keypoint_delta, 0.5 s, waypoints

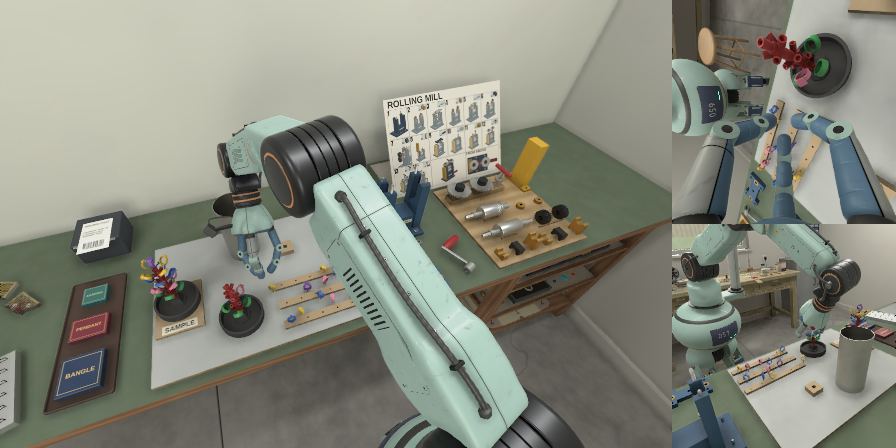R -168 602 423, 16 80 -58, -4 59 81, 20, tips 0 -18 147, 15 9 147, -16 9 147. Base. Camera 736, 0 73 69, 100 0 0

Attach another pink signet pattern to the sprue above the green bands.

R551496493541514530492511521i500500500m500499500 B500500500
